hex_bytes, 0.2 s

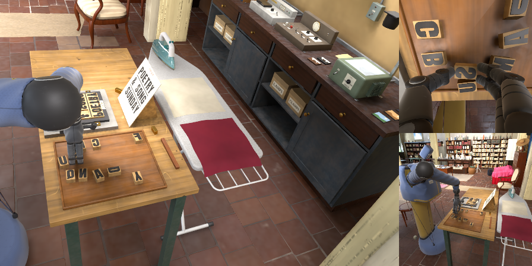R -325 1007 943, 0 100 1, 31 1 -95, 46, tips 0 -34 177, 15 34 178, -15 34 178. Base. Camera 1917, 12 64 76, 98 -18 0

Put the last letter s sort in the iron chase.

7DF73570C82580F936CB2800800800800800800800800800800800800
